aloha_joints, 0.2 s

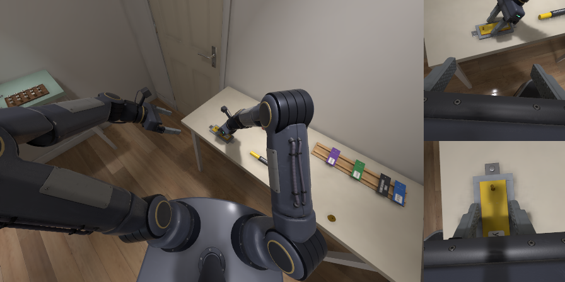R joints -32 58 -25 90 60 26 89, 569 41 29, 30 46 -83, 84 -55 0, 45. L joints 14 1 -8 116 37 53 78, 420 237 233, 43 -61 -67, -81 -58 1, 110. Torso joints 531. Base. Camera 43 12 683, 56 8 -83, 15 -99 0
[0.252, 0.012, -0.139, 2.016, 0.650, 0.917, 1.369, 1.00, -0.564, 1.018, -0.430, 1.565, 1.049, 0.446, 1.554, 0.41, 0.531, 0.000, 0.000, 0.000]

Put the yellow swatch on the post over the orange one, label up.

[0.252, 0.012, -0.139, 2.016, 0.650, 0.917, 1.369, 1.00, -0.564, 1.017, -0.430, 1.565, 1.048, 0.446, 1.554, 0.49, 0.531, 0.000, 0.000, 0.000]
